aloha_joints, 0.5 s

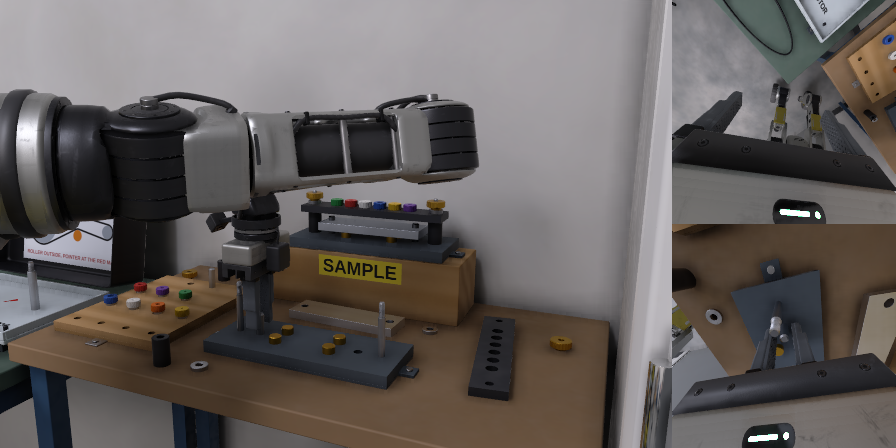R joints 103 80 -115 126 -96 79 -10, 330 -325 28, 0 0 -100, 82 -57 0, 23. L joints 122 46 -95 112 -63 98 -113, 368 167 244, 0 0 -100, 0 -100 0, 110. Torso joints 400. Base. Camera -522 -287 347, 96 -17 -21, -18 -98 0
[2.121, 0.799, -1.658, 1.951, -1.100, 1.713, -1.971, 1.00, 1.803, 1.400, -2.014, 2.197, -1.668, 1.374, -0.169, 0.20, 0.400, 0.000, 0.000, 0.000]

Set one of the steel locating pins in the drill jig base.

[2.121, 0.799, -1.658, 1.951, -1.099, 1.713, -1.971, 1.00, 1.825, 1.406, -1.990, 2.203, -1.639, 1.413, -0.173, 0.21, 0.401, 0.000, 0.000, 0.000]
